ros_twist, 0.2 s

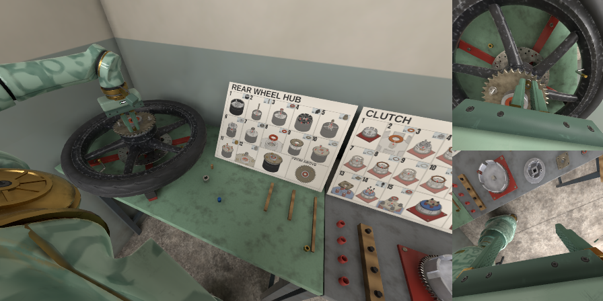R 313 -477 341, 1 1 -100, 1 -100 -1, 110. L 360 591 165, 0 0 -100, -96 27 0, 12. Base. Head 35 45. Camera 151 47 530, 58 41 -71, 57 -82 0

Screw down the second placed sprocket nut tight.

right_twist: {linear: {x: 0.000, y: 0.000, z: 0.000}, angular: {x: 0.00, y: 0.00, z: 0.00}}
right_gripper: {position: 0.110}
left_twist: {linear: {x: 0.000, y: 0.000, z: 0.000}, angular: {x: 0.01, y: -0.02, z: -0.02}}
left_gripper: {position: 0.007}
cmd_vel: {linear: {x: 0.000, y: 0.000}, angular: {z: 0.00}}
head: {pan: 0.00, tilt: 0.00}
